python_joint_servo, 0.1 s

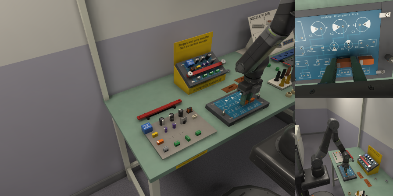R joints 1 33 120 0 27 0, 372 -72 33, 0 0 -100, -2 -100 0, 28. Torso joints 506. Base. Camera -99 684 693, 72 -33 -61, -48 -88 -8
arm.servo_j([0.023, 0.584, 2.089, 0.000, 0.472, -0.007])
arm.gripper.move(0.028)
torso.move(0.506)
base.move(0.000, 0.000, 0.000)

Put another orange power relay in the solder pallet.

arm.servo_j([0.023, 0.591, 2.091, 0.000, 0.464, -0.008])
arm.gripper.move(0.000)
